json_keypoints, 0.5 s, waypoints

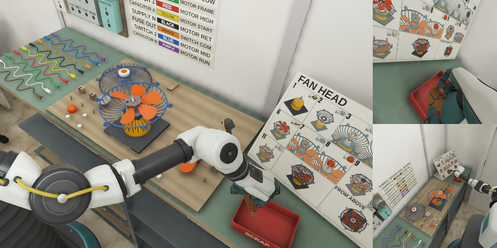R 426 -707 75, 0 0 -100, 40 -92 0, 26, tips 17 19 107, 17 76 108, 6 45 63, -10 43 56, -22 42 51. Base. Camera 18 -750 731, 59 35 -72, 53 -85 1
{"arm": {"points": [426.4, -707.1, 194.7, 417.1, -686.0, 74.7, 435.6, -728.2, 74.7], "thumb": [16.5, 19.0, 106.7], "index": [16.5, 75.6, 107.8], "middle": [6.2, 44.6, 62.9], "ring": [-9.8, 43.1, 55.7], "little": [-22.0, 42.1, 50.6]}, "base": [0.0, 0.0, 0.000]}

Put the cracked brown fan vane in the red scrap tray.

{"arm": {"points": [426.3, -706.4, 195.1, 420.0, -692.4, 75.1, 432.5, -720.8, 75.1], "thumb": [16.5, 25.3, 104.7], "index": [17.5, 69.1, 105.9], "middle": [6.2, 44.6, 63.6], "ring": [-9.9, 43.3, 55.7], "little": [-21.7, 42.1, 50.6]}, "base": [4.4, -50.6, -0.005]}
